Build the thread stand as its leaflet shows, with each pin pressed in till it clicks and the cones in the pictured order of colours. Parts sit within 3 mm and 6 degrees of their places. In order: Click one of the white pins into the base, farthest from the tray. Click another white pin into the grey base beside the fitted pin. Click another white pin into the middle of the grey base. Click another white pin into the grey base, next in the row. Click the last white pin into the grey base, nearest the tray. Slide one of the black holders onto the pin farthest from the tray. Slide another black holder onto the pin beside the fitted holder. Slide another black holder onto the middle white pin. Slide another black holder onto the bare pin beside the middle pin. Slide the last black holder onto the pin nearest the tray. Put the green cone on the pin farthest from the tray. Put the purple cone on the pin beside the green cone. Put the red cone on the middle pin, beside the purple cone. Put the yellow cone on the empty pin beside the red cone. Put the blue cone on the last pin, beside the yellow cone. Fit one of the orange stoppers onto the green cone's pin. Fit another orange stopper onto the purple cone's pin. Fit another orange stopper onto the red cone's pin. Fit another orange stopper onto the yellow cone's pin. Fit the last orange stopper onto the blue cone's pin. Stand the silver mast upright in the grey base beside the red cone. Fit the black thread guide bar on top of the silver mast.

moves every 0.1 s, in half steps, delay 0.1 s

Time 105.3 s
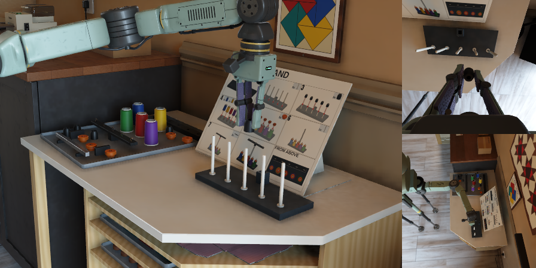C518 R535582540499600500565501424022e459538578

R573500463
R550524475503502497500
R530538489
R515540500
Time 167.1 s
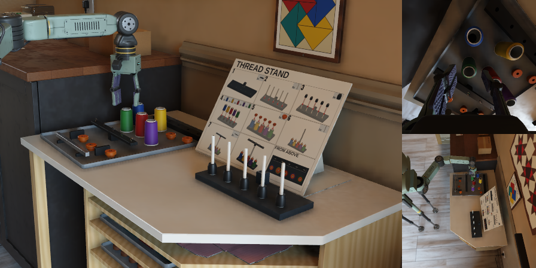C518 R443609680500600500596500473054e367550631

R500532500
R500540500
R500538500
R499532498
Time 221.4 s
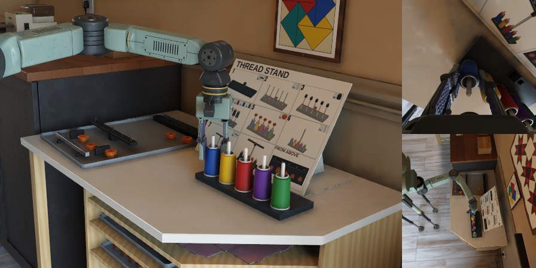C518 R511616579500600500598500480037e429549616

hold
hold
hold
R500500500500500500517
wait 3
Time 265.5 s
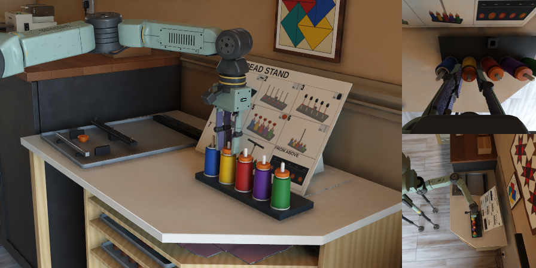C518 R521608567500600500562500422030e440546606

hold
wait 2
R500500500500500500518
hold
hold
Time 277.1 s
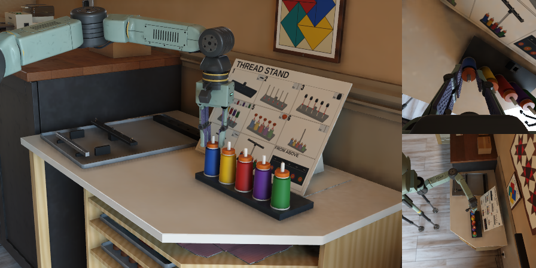C518 R511608579500600500593500464028e429543615

hold
hold
R500500500500500500519
hold
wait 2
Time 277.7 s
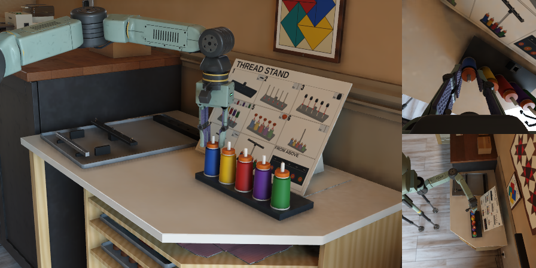C518 R511608579500600500593500464037e429543615

hold
hold
R500488500
R498464501
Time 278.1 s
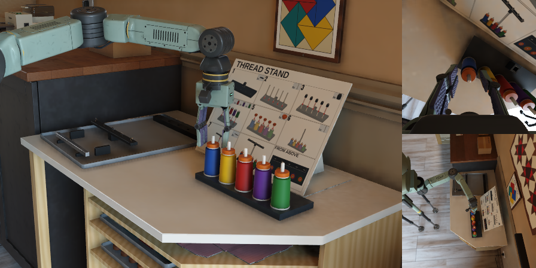C518 R511608579500600500593500464048e428543615

R487442506501498502500
R469430514503492501500
R448436525507486501500
R426458535512480501500
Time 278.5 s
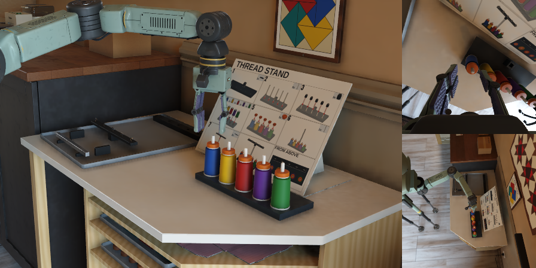C518 R507595581500600502595501467048e422535617

R408482543514474502500
R402504546517470503500
R402518546517468503500
R400524547517468503500
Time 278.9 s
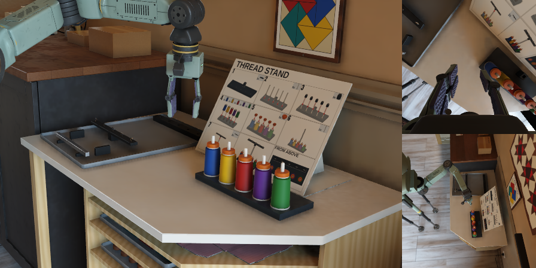C518 R487592590497599513599504487048e405528623

R400524547518468505500
R401524549520466504500
R402524546517468503500e431488507
R402524546517468503500e430492505
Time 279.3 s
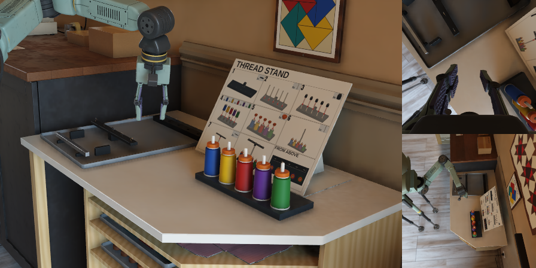C518 R465597600491596525599506513048e388524625

R402524546517468503500e432496504
R404524545517468503500e432518509
R400526545518468505500e429524508
R402524546517468503500e429510499
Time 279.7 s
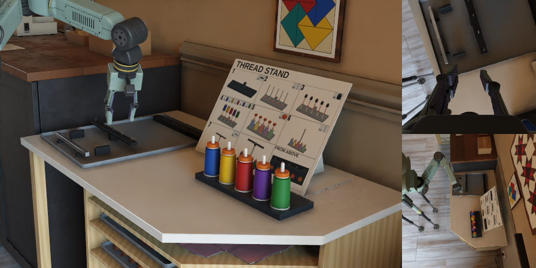C518 R443603610482592534593504537048e372527626

R406524544517472503500e429496492
R407530542514478502500e431498487
R421538535510484502500e439508490
R443546525505490502500
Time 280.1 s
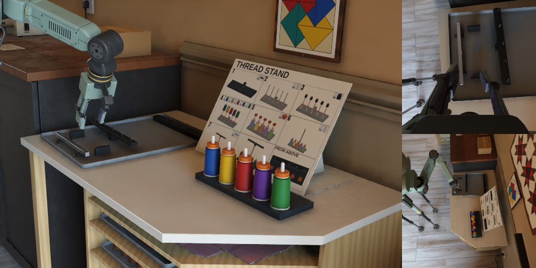C518 R422609620473588540584501555048e356527624

R465550515
R487540506
R498526501
hold
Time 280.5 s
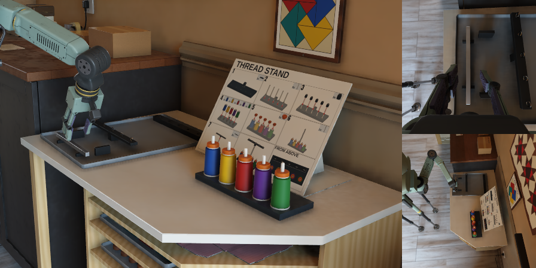C518 R415619623471587541582500557048e354531625

R500502500
hold
hold
hold
R497510503500498500478
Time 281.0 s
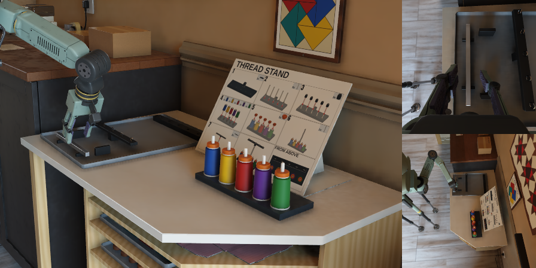C518 R415619623471587541582500557048e354531625

R492522506
R493528508
R493526510
R494524507
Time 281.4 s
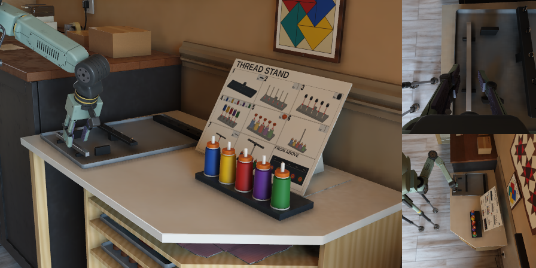C518 R414624624471587540581501558031e354534626

R496520506
R497512503
R498504501
hold
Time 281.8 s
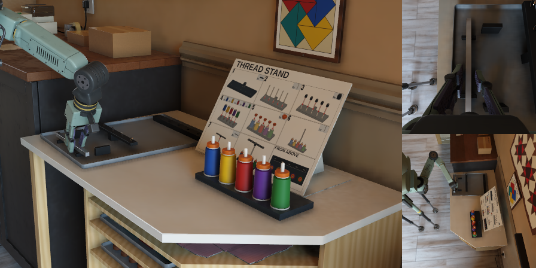C518 R413628625471587540581500558026e353536626

hold
hold
R500500500500500500474
hold
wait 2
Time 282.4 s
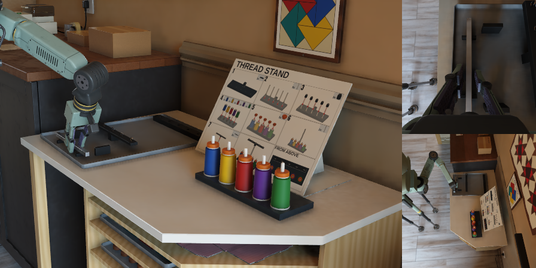C518 R413628625471587540581500558018e353536626

hold
hold
hold
hold
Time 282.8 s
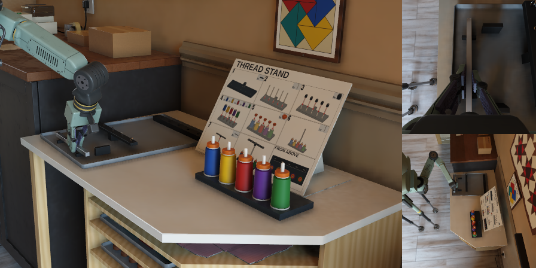C518 R413628625471587540581500558011e353536626

R500488500
R500466500
R512442501501500497500
R530424500500496496500
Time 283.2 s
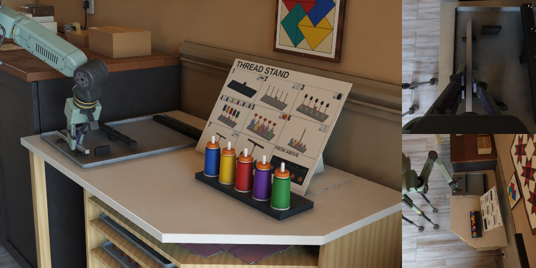C518 R413623625471587540581500558011e352531624

R554426498499492492500e519476498
R577438496497488484500
R590454495497484477500
R592468494497480473500
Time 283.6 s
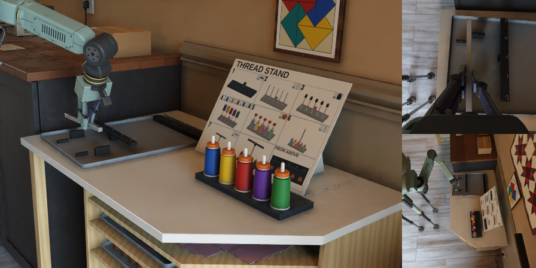C518 R427608625477590537577493564011e358528625

R588478496496480471500
R583480496498480470500
R579482495498478470500
R579482495495478469500
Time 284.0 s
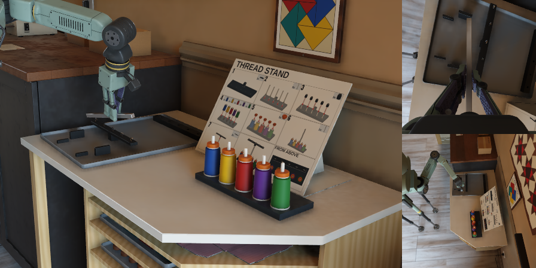C518 R446602623491594532563480575011e366531627

R582482496495480469500
R580482497498480470500
R577482496498480470500
R577480496497480469500
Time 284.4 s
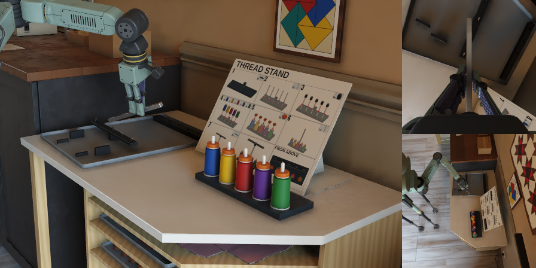C518 R464598623507595529543471585011e373534629

R579480495495480469500
R579482491496480471500
R579480486498478470500e539520504
R576478484497478469500e540520502
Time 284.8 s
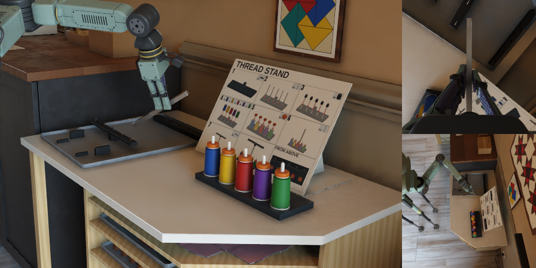C518 R481594621524593529522466591011e381537630

R575478477497478469500
R571480473498480470500
R570478466496480471500
R569478463496480471500
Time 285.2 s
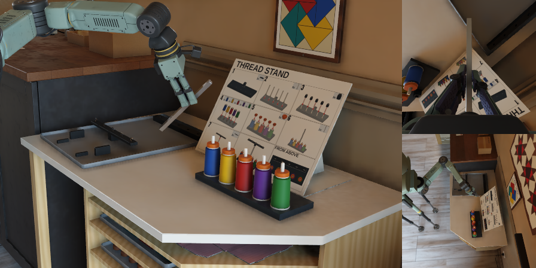C518 R498589616539586531499466594011e391540629

R566478455497478469500
R559480452498480470500
R557478446498480470500
R554478443495478469500
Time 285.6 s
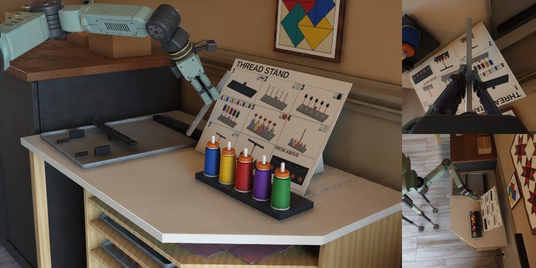C518 R512585606552577537477472593011e403541627

R549480439495478469500
R544482437496480471500
R542480433496480471500
R542480431496480471500
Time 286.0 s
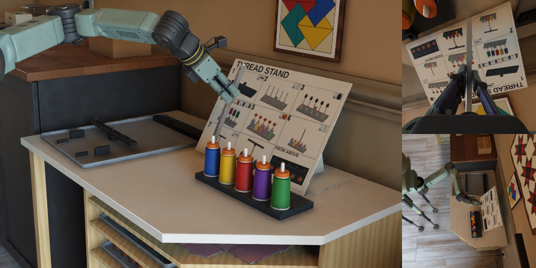C518 R523580593562566543456483588011e416543622

R545480423498480470500
R548478415497480473500
R546482416497484479500
R544494421498490486500
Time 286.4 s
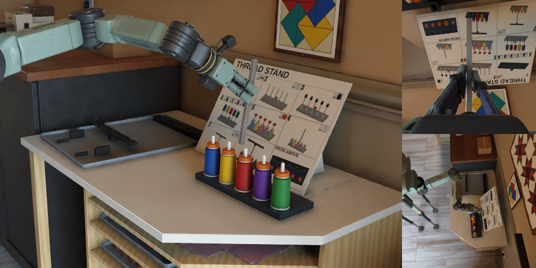C518 R533576575567553552441496581011e435544610

R534514439499494492500
R522536457500498496500e535512467
R509544481e516496482
R502538495e504490494
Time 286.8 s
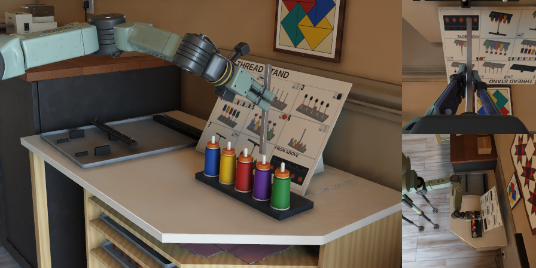C518 R540581563568550555437499578011e444546602

R500524500e498494501
R500510500
hold
hold
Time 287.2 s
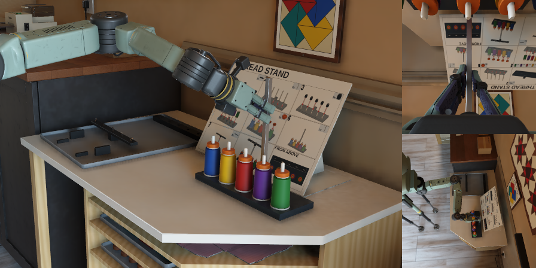C518 R540585563568550554438499578011e444545602

hold
hold
R497508499
R497518499499500498500
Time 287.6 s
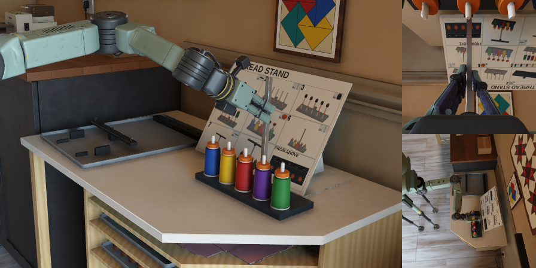C518 R540585563568550554438499578011e444545602

R499520498
R500522500
R500528500
R500534500
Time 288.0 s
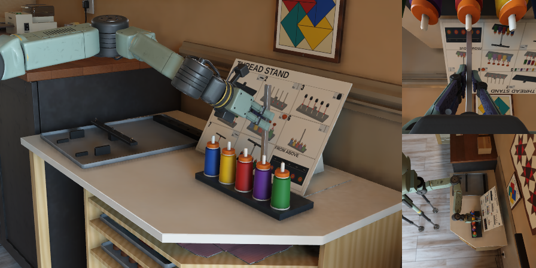C518 R540591563568549554438500578011e444548602

R500534500
R500528500
R498514501
hold
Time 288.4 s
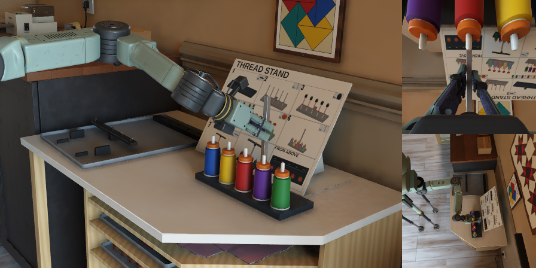C518 R540596563568549554438500578011e445551602

R500500500
hold
hold
hold
R498500501498500501530
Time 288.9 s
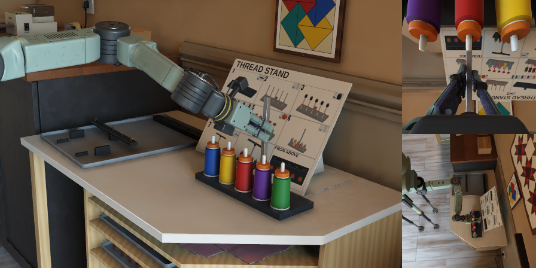C518 R540596563568549554438500578011e445551602

hold
R500500500
hold
hold
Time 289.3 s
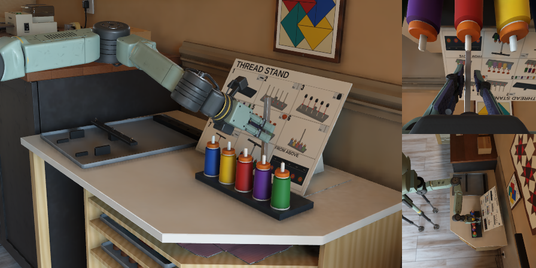C518 R539596563568550554438501578030e445551602

hold
hold
hold
R493494494
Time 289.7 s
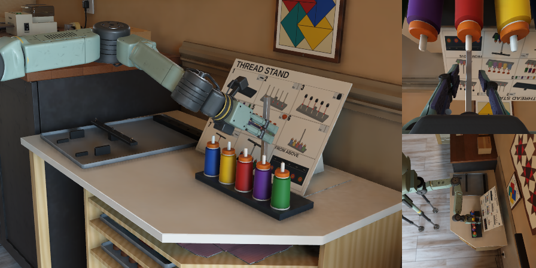C518 R539597563568550554438501578041e445551602

R477482482e502478495
R458468469501502502500e500446491
R441460456502504504500e499446492
R426452452501508506500e492454497
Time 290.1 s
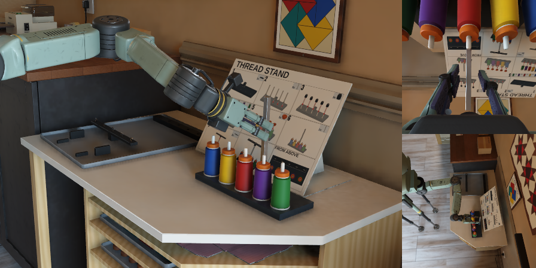C518 R533591558568550553439500579041e444543601

R420450457501512513500
R415450468503518516500
R414456479504522518500
R418466502503524521500
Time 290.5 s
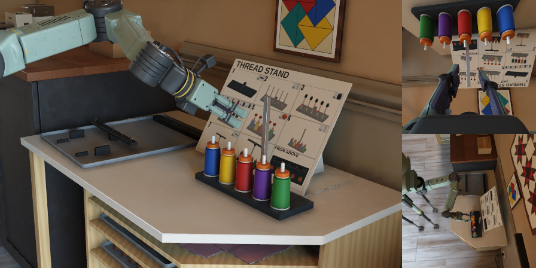C518 R515581549569556546449494586041e438534605

R427480528503524523500
R441496555503526523500
R456510574503528523500
R466518585502528523500
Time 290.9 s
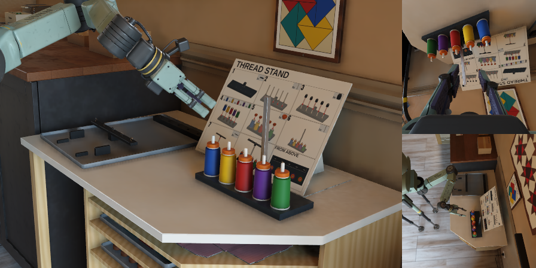C518 R500577557568565534468484594041e416533620

R467522587502528523500
R465522588503530523500
R462522587504530524500
R460524586504528524500
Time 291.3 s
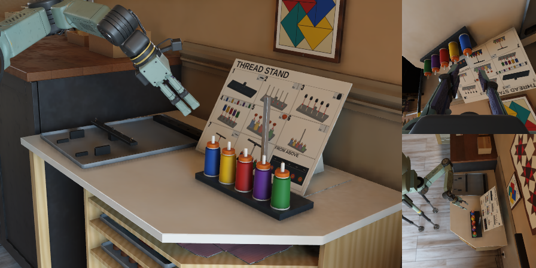C518 R492582576561576521493479597041e389539629

R457524585503528523500
R453524582503530523500
R451524581504530524500
R450526579504530524500
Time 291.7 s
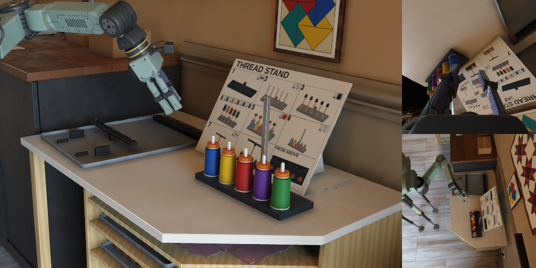C518 R482587594550586511518477596041e370543630

R447526578504530524500
R446524575503528523500e461520496
R444524575503528523500e467516495
R442524576504530524500
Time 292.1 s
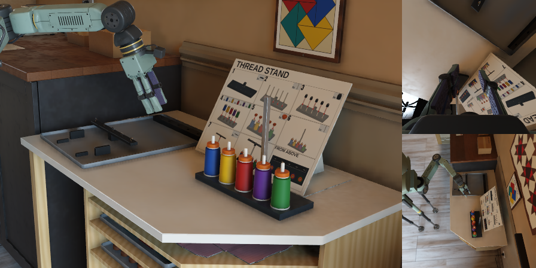C518 R470593612536593503543481588041e359546629

R443524574504530524500
R441524574504530524500
R439524575504528524500
R440526577504528524500
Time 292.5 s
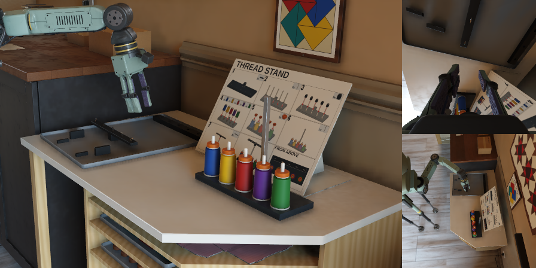C518 R457598628519598499565488575041e355546628

R436526583505526522500
R436530581504522518500
R437534581505518515500
R448540569502512510500
